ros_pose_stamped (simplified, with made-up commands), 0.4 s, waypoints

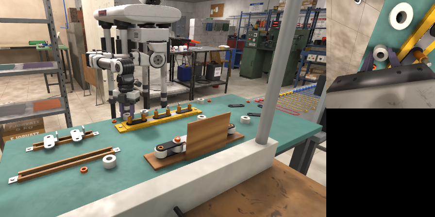R 521 -345 19, 0 -1 -100, 83 57 0, 38. Base. Camera 1289 -702 399, -75 54 -38, 58 81 2
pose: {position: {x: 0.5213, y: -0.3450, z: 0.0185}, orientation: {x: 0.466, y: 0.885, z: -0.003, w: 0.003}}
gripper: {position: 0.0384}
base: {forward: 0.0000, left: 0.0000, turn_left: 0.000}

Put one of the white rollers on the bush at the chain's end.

pose: {position: {x: 0.5248, y: -0.3450, z: 0.0666}, orientation: {x: 0.508, y: 0.861, z: -0.003, w: 0.003}}
gripper: {position: 0.0000}
